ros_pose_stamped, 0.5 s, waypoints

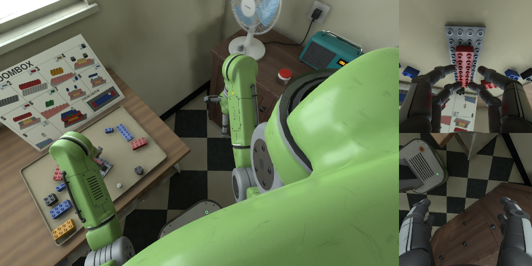R 360 -331 917, 3 1 -100, 89 -45 2, 126, tips 18 -74 147, 18 74 147, -18 74 147, -18 -74 147. L 521 200 855, 38 21 -90, -50 87 -1, 41, tips 17 30 146, 18 -27 146, -18 -14 146, -18 13 147. Base. Camera 86 -35 1538, 39 -25 -89, -54 -84 0
right_pose: {position: {x: 0.3599, y: -0.3307, z: 0.9171}, orientation: {x: 0.850, y: 0.526, z: 0.018, w: 0.003}}
right_gripper: {position: 0.1261}
right_thumb: {thumb_x: 0.0184, thumb_y: -0.0738, thumb_z: 0.1467}
right_index: {index_x: 0.0184, index_y: 0.0736, index_z: 0.1467}
right_middle: {middle_x: -0.0184, middle_y: 0.0736, middle_z: 0.1467}
right_ring: {ring_x: -0.0184, ring_y: -0.0736, ring_z: 0.1467}
left_pose: {position: {x: 0.5206, y: 0.2004, z: 0.8553}, orientation: {x: -0.250, y: 0.942, z: 0.054, w: 0.216}}
left_gripper: {position: 0.0410}
left_thumb: {thumb_x: 0.0174, thumb_y: 0.0302, thumb_z: 0.1457}
left_index: {index_x: 0.0184, index_y: -0.0269, index_z: 0.1457}
left_middle: {middle_x: -0.0184, middle_y: -0.0140, middle_z: 0.1459}
left_ring: {ring_x: -0.0184, ring_y: 0.0130, ring_z: 0.1465}
base: {forward: 0.0000, left: 0.0000, turn_left: 0.000}

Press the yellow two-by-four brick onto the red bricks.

right_pose: {position: {x: 0.3594, y: -0.3307, z: 0.9170}, orientation: {x: 0.850, y: 0.526, z: 0.018, w: 0.004}}
left_pose: {position: {x: 0.4338, y: 0.2864, z: 0.8747}, orientation: {x: -0.488, y: 0.847, z: 0.106, w: 0.182}}
left_gripper: {position: 0.0506}
left_thumb: {thumb_x: 0.0184, thumb_y: 0.0336, thumb_z: 0.1467}
left_index: {index_x: 0.0184, index_y: -0.0327, index_z: 0.1464}
left_middle: {middle_x: -0.0184, middle_y: -0.0327, middle_z: 0.1467}
left_ring: {ring_x: -0.0184, ring_y: 0.0329, ring_z: 0.1465}
base: {forward: -0.0001, left: 0.0002, turn_left: 0.000}
